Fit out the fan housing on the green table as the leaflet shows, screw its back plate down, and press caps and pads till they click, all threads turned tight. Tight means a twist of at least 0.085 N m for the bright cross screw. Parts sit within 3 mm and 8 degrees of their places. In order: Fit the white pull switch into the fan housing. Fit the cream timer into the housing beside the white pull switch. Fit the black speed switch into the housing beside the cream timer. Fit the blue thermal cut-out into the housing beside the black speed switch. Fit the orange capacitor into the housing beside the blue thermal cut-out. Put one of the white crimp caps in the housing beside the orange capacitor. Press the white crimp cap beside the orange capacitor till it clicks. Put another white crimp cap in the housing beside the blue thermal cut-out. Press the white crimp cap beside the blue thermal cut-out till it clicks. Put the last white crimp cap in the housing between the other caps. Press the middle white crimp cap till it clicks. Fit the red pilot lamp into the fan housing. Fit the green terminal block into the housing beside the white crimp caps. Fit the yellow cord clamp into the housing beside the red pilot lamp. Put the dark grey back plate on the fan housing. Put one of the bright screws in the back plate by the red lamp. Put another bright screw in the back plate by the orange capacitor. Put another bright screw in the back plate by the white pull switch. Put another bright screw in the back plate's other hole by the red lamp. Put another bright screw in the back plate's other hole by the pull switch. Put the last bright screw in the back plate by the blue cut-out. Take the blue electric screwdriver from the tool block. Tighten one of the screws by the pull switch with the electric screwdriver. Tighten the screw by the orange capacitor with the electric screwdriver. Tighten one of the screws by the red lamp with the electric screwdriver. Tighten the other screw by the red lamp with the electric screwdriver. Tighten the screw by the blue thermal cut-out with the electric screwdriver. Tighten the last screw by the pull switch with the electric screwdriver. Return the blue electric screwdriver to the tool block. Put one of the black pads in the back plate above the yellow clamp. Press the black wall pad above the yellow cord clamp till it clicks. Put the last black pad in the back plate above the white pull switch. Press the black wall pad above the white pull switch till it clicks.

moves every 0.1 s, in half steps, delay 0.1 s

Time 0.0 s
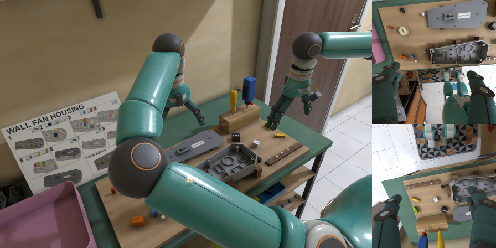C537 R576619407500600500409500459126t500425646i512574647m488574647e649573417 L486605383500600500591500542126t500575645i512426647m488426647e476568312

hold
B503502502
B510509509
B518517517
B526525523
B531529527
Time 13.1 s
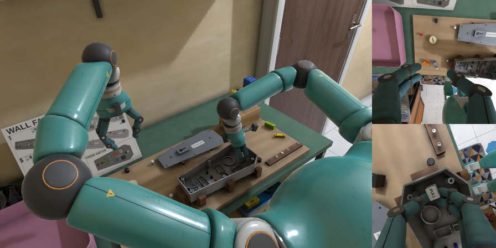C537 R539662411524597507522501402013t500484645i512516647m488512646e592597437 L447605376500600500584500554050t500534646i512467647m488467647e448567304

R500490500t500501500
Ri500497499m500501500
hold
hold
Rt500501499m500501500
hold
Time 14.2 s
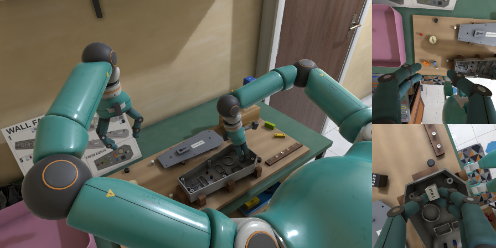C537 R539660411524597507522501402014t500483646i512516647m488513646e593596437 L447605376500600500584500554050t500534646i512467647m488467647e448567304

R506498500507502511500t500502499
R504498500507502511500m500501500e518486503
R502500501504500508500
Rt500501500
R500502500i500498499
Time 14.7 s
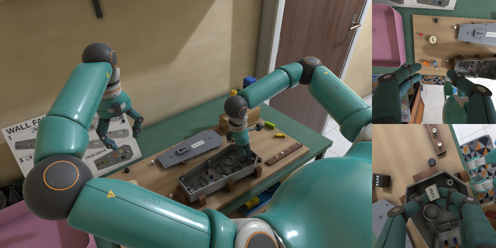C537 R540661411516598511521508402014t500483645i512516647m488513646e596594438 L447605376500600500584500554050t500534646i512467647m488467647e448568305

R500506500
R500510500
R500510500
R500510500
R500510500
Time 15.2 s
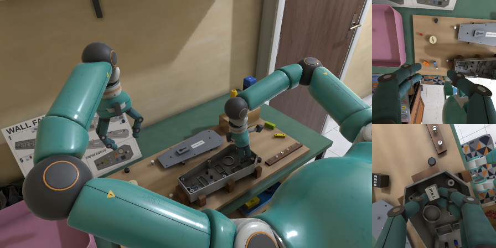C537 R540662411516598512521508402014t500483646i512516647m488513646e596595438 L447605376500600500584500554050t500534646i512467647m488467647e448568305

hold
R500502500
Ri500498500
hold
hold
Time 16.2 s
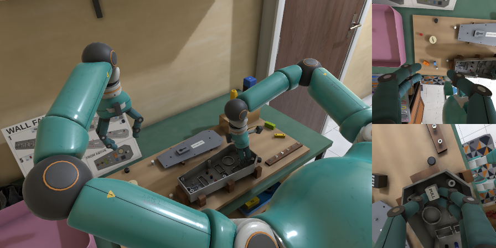C537 R540663411516598511521508402016t500482646i512516647m488514646e596595438 L447605376500600500584500554050t500534646i512467647m488467647e448568305

Rt500497500m500505500
hold
hold
hold
Rt500501500
R500496500
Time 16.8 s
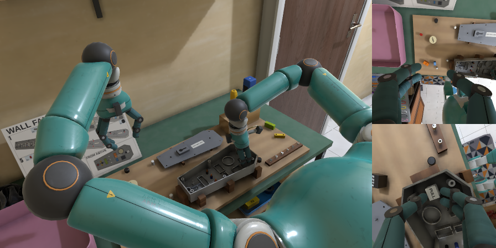C537 R540663411516598511521508402024t500478646i512520647m488519646e596595438 L447605376500600500584500554050t500534646i512467647m488467647e448568305

R500488500
R500480500
R500476500
R500480500
hold
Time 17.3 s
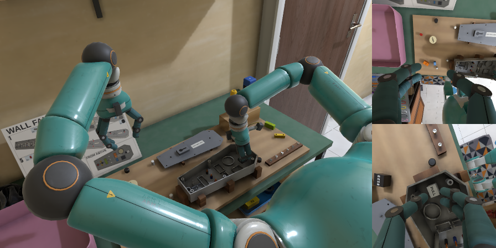C537 R540659411516598511521508402023t500479646i512520647m488519646e597594438 L447605376500600500584500554050t500534646i512467647m488467647e448568305

hold
hold
Rt500499500i500501500m500501501
R502500501497502503500
R501502503494502504500m500501500
R501502503495500502500
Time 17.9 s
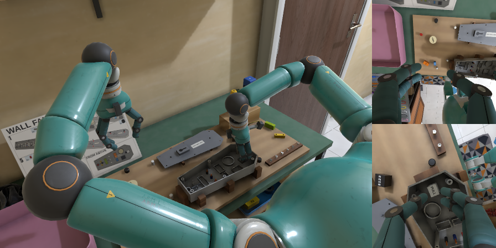C537 R540659411515598510520507402025t500479646i512521647m488520647e598593438 L447605376500600500584500554050t500534646i512467647m488467647e448568305

R500502500495500502500
R500500500495502502500
R501502503495502502500
R501504503495500502500
R502510501497500503500
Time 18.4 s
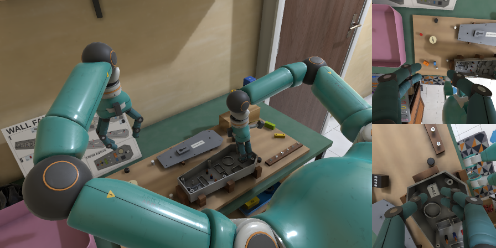C537 R540659411513599505519502402025t500478646i512521647m488520646e600594439 L447605376500600500584500554050t500534646i512467647m488467647e448568305

R500516500
R500514500
hold
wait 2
Rt500505500i500495500m500495500
hold
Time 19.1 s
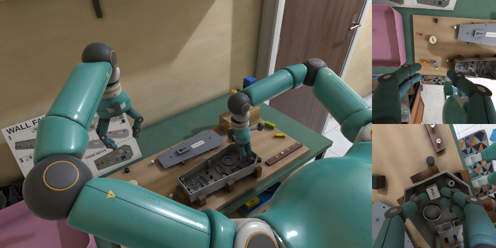C537 R540662411512599504519502402025t500478646i512521647m488520646e601596439 L447605376500600500584500554050t500534646i512467647m488467647e448568305

Ri500495500
Rt500504499
Rt500507498i500495499m500496499
Rt500508497i500494498m500495498
Rt500506498m500496499
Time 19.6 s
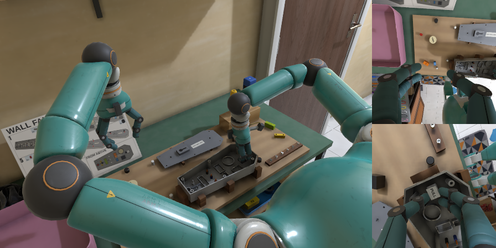C537 R540662411512599504519502402015t500484645i512517647m488515646e601596439 L447605376500600500584500554050t500534646i512467647m488467647e448568305

Rt500504499
Rt500502500i500496499m500501501
R498498499t500501500m500502501
R498494499501500503500i500497499
R496494499503500503500t500501499m500502500
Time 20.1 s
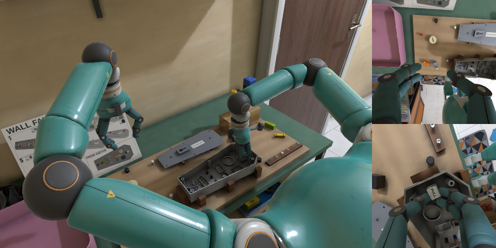C537 R540662411512599504519502402013t500485646i512517647m488512646e601596439 L447605376500600500584500554050t500534646i512467647m488467647e448568305

R494496498505500504500
hold
R498500499502500501500t500501500i500498499
Ri500497499
Rt500503499i500496499m500499500
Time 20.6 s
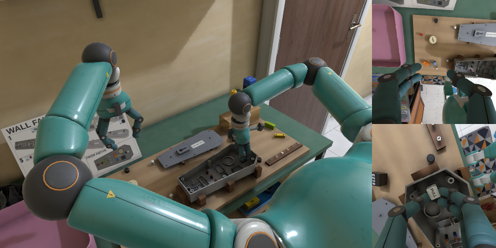C537 R539661411509599507519505402014t500484645i512517647m488514646e601595439 L447605376500600500584500554050t500534646i512467647m488467647e448568305

hold
Rt500503499i500497499
Rt500502499m500501500
Rt500501500
hold
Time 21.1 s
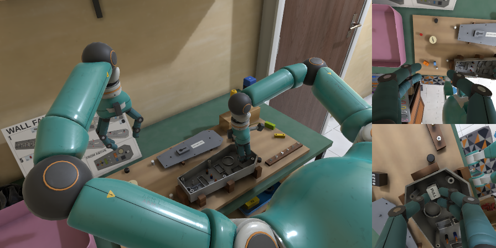C537 R539661411509599507519505402014t500484645i512517647m488514646e601595439 L447605376500600500584500554050t500534646i512467647m488467647e448568305

hold
R499500502501502498500t500502499
R499502502501502496500
R500506500
R500508500m500499500
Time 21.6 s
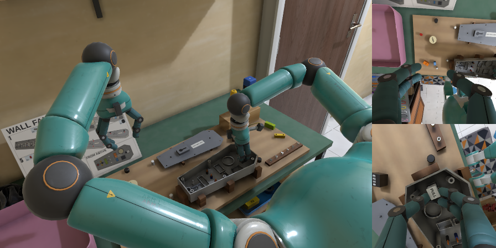C537 R539661411511599507518505402014t500484645i512516647m488515646e600595439 L447605376500600500584500554050t500534646i512467647m488467647e448568305

R500510500t500503499i500496499
R500510500t500504499m500498500
R500510500
R500508500
Rt500502500
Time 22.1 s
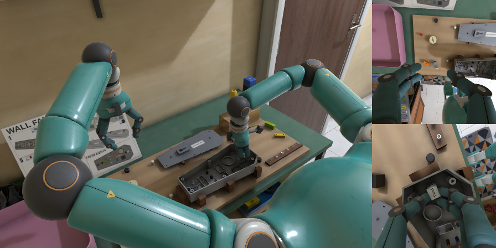C537 R539663411511599507518505402013t500485645i512517647m488513646e600597439 L447605376500600500584500554050t500534646i512467647m488467647e448568305

Rt500501500i500497499m500501500
hold
hold
Rt500501499i500499499
Rt500501500i500500501m500499500
Rt500499500i500502500m500501500
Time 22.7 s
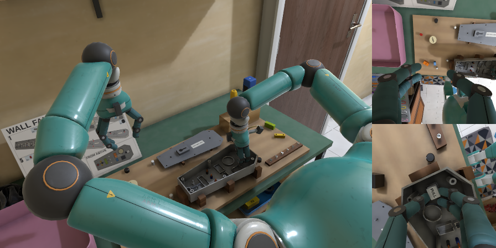C537 R539664411511599507518505402014t500484646i512517647m488514646e599597439 L447605376500600500584500554050t500534646i512467647m488467647e448568305

Rt500497500i500503500m500503500
Rt500495500i500504499m500504500
Rm500504500
Rt500497500i500501500m500503500
Rt500498500
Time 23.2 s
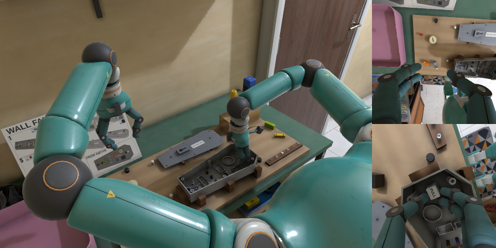C537 R539664411511599507518505402022t500480646i512521647m488517646e599597439 L447605376500600500584500554050t500534646i512467647m488467647e448568305

Rt500498500
Rt500498500
R500496500
R500486500t500497500
R499478502t500499500
R500472500m500501501e505480498
R500476500t500501500e503480497
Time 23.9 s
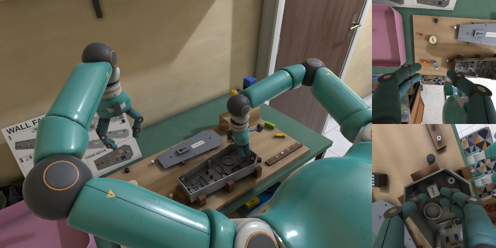C537 R539661411511599507518505402025t500477646i512520647m488519646e600596439 L447605376500600500584500554050t500534646i512467647m488467647e448568305

R500488500
Rt500501500
hold
hold
R504488501500502500500 L497516503t500497499i500502499m500502499
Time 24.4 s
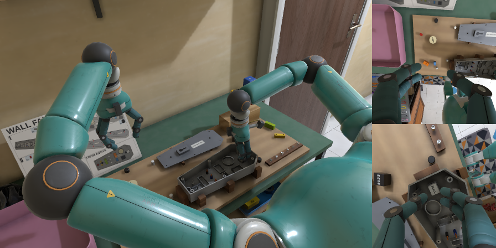C537 R539658411511599507518505402024t500479646i512520647m488520647e600593439 L447605376500600500584500554050t500534646i512467647m488467647e448568305

R509476505499506502500 L493536508t500494499i500505499m500505499
R522472515499518502500 L489560513t500498500i500502500m500502500
R536474524499528504500 L487578518i500499500m500499500
R545476528499532504500 L484590520499500502500t500502501
R549478529499532504500 L482594521e491522514
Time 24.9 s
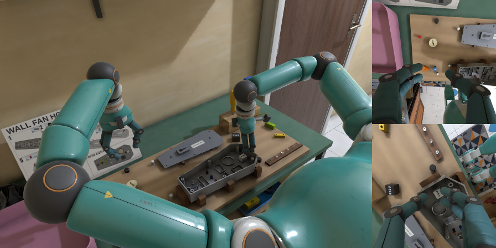C537 R545652415509599505502505400024t500479646i512520647m488520647e607591439 L444620380500600500584500554045t500532645i512469646m488469646e445572306

R548478531499534504500 L482598521t500501500e491522518
R548478531499534504500 L484596520e490526520
R549478529499534504500 L484596520499500502500e491528524
R549480529499534504500 L482596519e492530527
R548482531499534504500 L484592520e494528528
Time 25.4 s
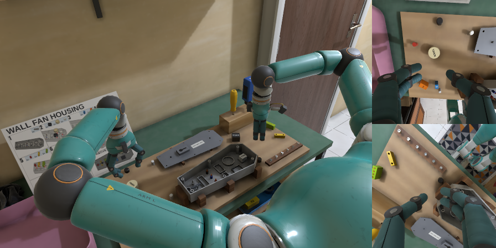C537 R559646423506600501470503405024t500479646i512520647m488520647e626588438 L440647385498600498584502554047t500533645i512468646m488468646e443579311

R548486531501534503500 L485588516
R549486529501534503500 L491566514
R549488529501534503500 L493544506
R548488531501534503500 L499522504
R547490528501534503500
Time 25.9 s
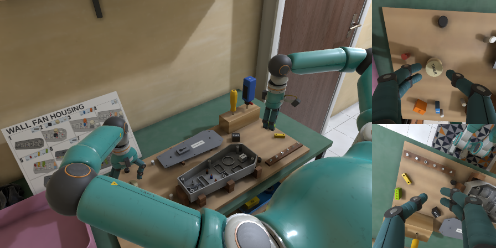C537 R572642431503600500441502419024t500479646i512520647m488520647e643587433 L437665389498600498584502554047t500533645i512468646m488468646e441586318

R547490528499534502500 L500500500
R543490527499530502500
R533492521501524503500
R522496515501516503500
R511498506
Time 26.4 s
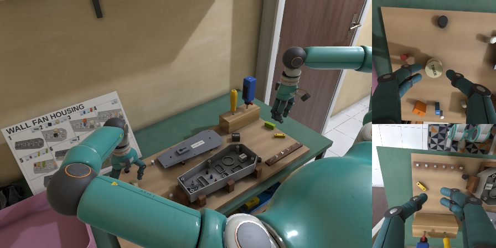C537 R583639438500600500421500438024t500479646i512520647m488520647e656588427 L437665389498600499584502554047t500533645i512468646m488468646e441586318

R504498501500502500500
R500500500
hold
hold
L502508501499502502500
L503516499
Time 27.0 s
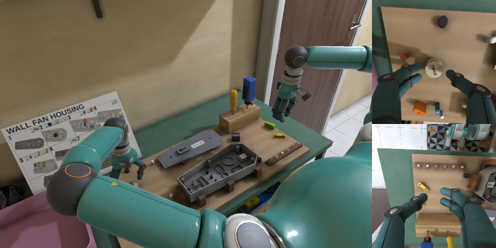C537 R584639438500600500420500440024t500479646i512520647m488520647e657588426 L437665389498600499584502553047t500533645i512468646m488468646e441586318

L503520499
L500518500
L500510500
L500504500
hold
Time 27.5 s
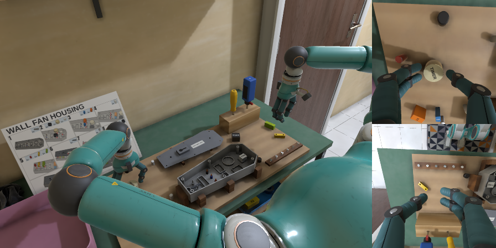C537 R584639438500600500420500440024t500479646i512520647m488520647e657588426 L437669389497600498585503553047t500533645i512468646m488468646e441588319

hold
Lt500496500i500504500m500504500
Lt500495500i500505500m500505500
Lt500495500
Lt500495500i500505500m500505500
Lt500497500i500501500m500501500
Lt500489497i500508498m500508498
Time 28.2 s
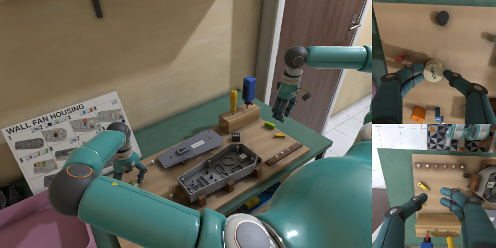C537 R584639438500600500420500440024t500479646i512520647m488520647e657588426 L437669389497600498585503553036t500527645i512473646m488473646e441588319

Lt500483494i500513497m500513497
hold
Lt500486495i500513497
Lt500488496i500511497m500510497
Lt500489497i500510498m500509498
L502498501t500491498i500508498m500507498
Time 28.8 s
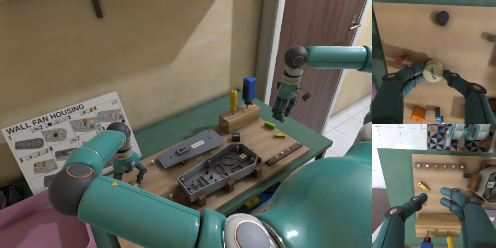C537 R584639438500600500420500440024t500479646i512520647m488520647e657588426 L437669389497600498585503553032t500524645i512475646m488476646e441588319

L509486504t500492498
L523474507i500507499m500506499
L551468513t500492498i500506499m500505499
L578464519t500493498
L592462522m500505499e520470527
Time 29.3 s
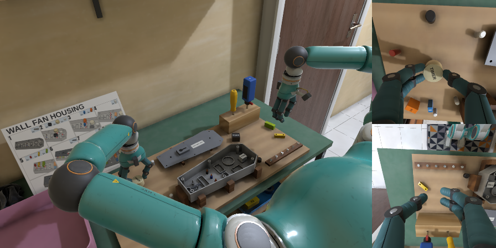C537 R584639438500600500420500440024t500479646i512520647m488520647e657588426 L445664391497600499585503553033t500525645i512475647m488475646e442585320

L597462521t500494499i500505499m500504499e524468533
Re499494497 L597462521e525472537
L598462524t500495499e528474540
L600466525e533474544
L602470523t500495499i500504499m500503500e536474546
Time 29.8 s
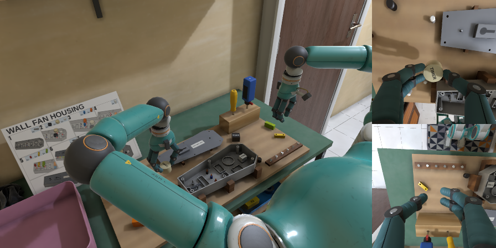C537 R584639438500600500420500440024t500479646i512520647m488520647e657587426 L472654397497600499585503553033t500525646i512475647m488475646e448578329

L602476523t500496499e539478549
L602484523i500503499m500502499e544482553
L602490525m500502499e549486557
L603492526t500497499e554488556
L604494524e558490556
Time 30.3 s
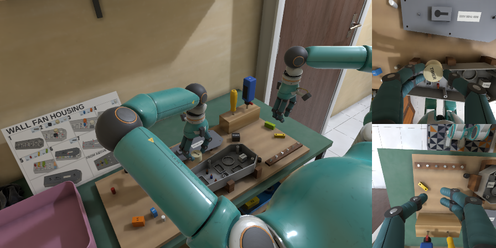C537 R584639438500600500420500440024t500479646i512520647m488520647e657587426 L500648404497600499585503553034t500525646i512474647m488475646e460572343

L602496523501498498500t500496499i500504499m500503499e561492553
L600498525t500494498i500505499m500504499e563494549
L588506522t500493498
L555526514m500504499
L519546505i500506498m500505499
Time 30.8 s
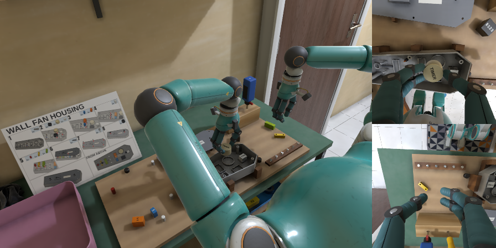C537 R584639438500600500420500440024t500479646i512520647m488520647e657587426 L526649410497600499585503553033t500525645i512475646m488475646e477570358

L503552499t500493498
L498542499
L500524500i500506499
hold
hold
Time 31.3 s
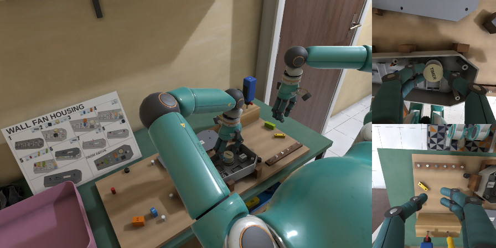C537 R584639438500600500420500440024t500479646i512520647m488520647e657587426 L527659411498600499584502554033t500525645i512475646m488475646e479576362

hold
hold
L499502502
L501506503498502499500
L501508503
L502506501
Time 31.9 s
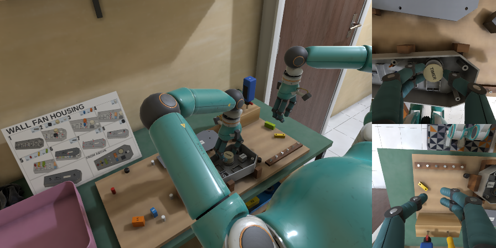C537 R584639438500600500420500440024t500479646i512520647m488520647e657587426 L527660411498600498585503553033t500525645i512475646m488475646e479576362

L500508500
L500510500
L500512500
L500510500
hold
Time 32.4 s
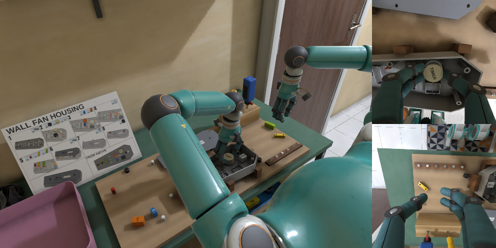C537 R584639438500600500420500440024t500479646i512520647m488520647e657587426 L528662411498600498585503553033t500525645i512475646m488475646e479578363

L500502500
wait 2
Lt500495499i500504499m500503499
Lt500498500i500501500m500501500
Lt500501500i500499500m500499500
Lt500502500i500498500m500498500
Lt500503500i500497500m500497500
Lt500503500i500497500m500497500
Li500498500m500498500
Lt500502500
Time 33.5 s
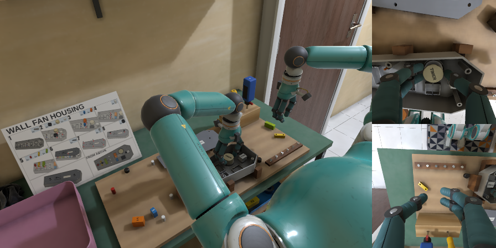C537 R584639438500600500420500440024t500479646i512520647m488520647e657587426 L528663411498600498585503553040t500529646i512471646m488472646e479578363

Lm500499500
Lt500501500
L500498500t500501500
L500486500
L500476500
L500482500
L500494500
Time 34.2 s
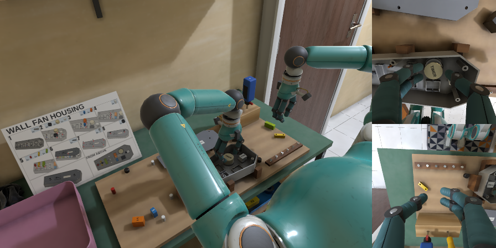C537 R584639438500600500420500440024t500479646i512520647m488520647e657587426 L528660411498600498585503553042t500531646i512471646m488471646e479577362

hold
hold
R488504504500506500500t500492500i500508500m500509500 L493488495e499486491
R474510507500512500500t500490500i500510500m500510500 L483474487
R457518512500520500500 L458472469
R442526517500528500500 L435474452
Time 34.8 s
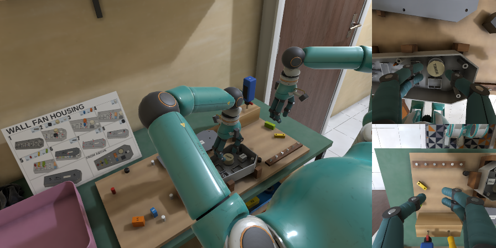C537 R581640439500600500417500444035t500473646i512525647m488525647e655588427 L526657410498600498585503553042t500531646i512471646m488471646e478574360

R434530518500532500500 L421476443
R431532519500534500500 L417476441
R429536518499534502500e433506526 L418476439500500500500e437486417
R429540518501534503500 L418476439e443488412
R428544520501534503500 L418474439501500498500e445496407
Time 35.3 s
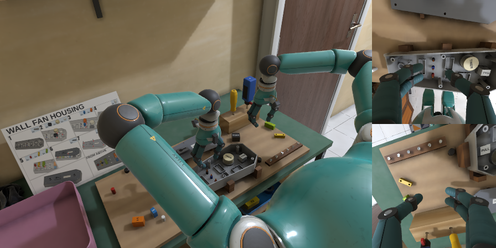C537 R564649444500600499405500470044t500469646i512530647m488530647e638590436 L505650395498600499585502553042t500531646i512471646m488471646e460570341

R428548520501534503500 L418476439e452504407
R434548518500532500500 L415480441e458510407
R441546516500530500500 L415484441e463514405
R457538512501520503500 L416486439
R476530506501512503500 L416486439
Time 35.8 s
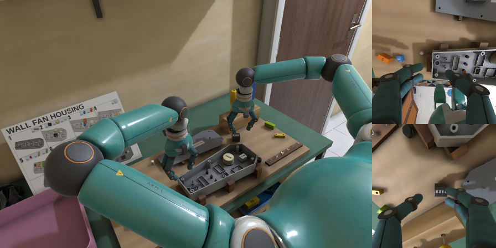C537 R545661449499600499400499501044t500469646i512530647m488530647e619595440 L482644378499600500585501553042t500531646i512471646m488471646e447571314

R490516503 L416486439500500500500
L417488441
L419488442
L426488447
L441492459
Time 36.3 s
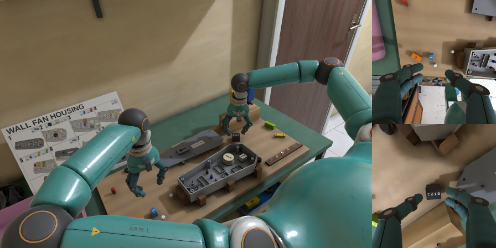C537 R542665450498600500400498507044t500469646i512530647m488530647e616597441 L459640361500600500585500553042t500531646i512471646m488471646e442580288

L459494472500500500500
L480496486
hold
hold
hold
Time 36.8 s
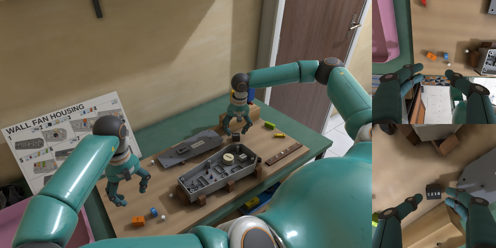C537 R542665450498600500400498507044t500469646i512530647m488530647e616597441 L450639354500600500585500553042t500531646i512471646m488471646e442584280

hold
R500508500501500498500
R502516501
R502520501
R500518500
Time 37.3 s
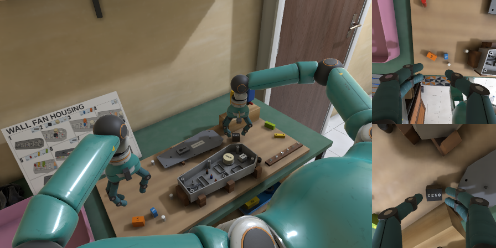C537 R542668450499600500400499507044t500469646i512530647m488530647e616598441 L450639354500600500585500553042t500531646i512471646m488471646e442584280

R500512500
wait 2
R500500500
Rt500504500i500495500m500495500
Rt500505500m500494500
Rt500505500i500494500
